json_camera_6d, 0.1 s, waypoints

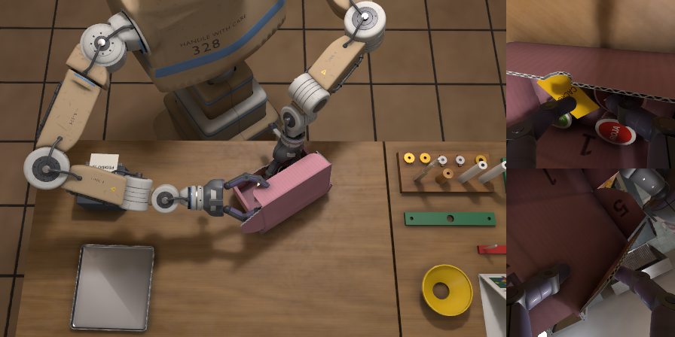R 25 71 1159, 99 0 14, 3 -97 -24, 43, tips 0 -29 146, 0 31 146. L 76 22 1310, -14 64 75, 79 -38 48, 30, tips 0 24 146, 0 -23 146. Base. Camera 2103, 0 -31 -95
{"right": {"position": [0.025, 0.071, 1.159], "rotation": [-0.140, -0.238, 0.961, 0.030, -0.971, -0.236], "gripper": 0.043, "thumb": [0.000, -0.029, 0.146], "index": [0.000, 0.031, 0.146]}, "left": {"position": [0.076, 0.022, 1.310], "rotation": [-0.594, -0.663, 0.455, 0.791, -0.381, 0.478], "gripper": 0.030, "thumb": [0.000, 0.024, 0.146], "index": [0.000, -0.023, 0.146]}, "base": [0.000, 0.000, 0.000]}

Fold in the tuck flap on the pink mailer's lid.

{"right": {"position": [0.026, 0.076, 1.166], "rotation": [-0.140, -0.285, 0.948, 0.044, -0.958, -0.282], "gripper": 0.044, "thumb": [0.000, -0.032, 0.147], "index": [0.000, 0.028, 0.146]}, "left": {"position": [0.075, 0.022, 1.315], "rotation": [-0.589, -0.668, 0.455, 0.794, -0.373, 0.481], "gripper": 0.037, "thumb": [0.000, 0.031, 0.149], "index": [0.000, -0.023, 0.146]}, "base": [0.000, 0.000, 0.000]}
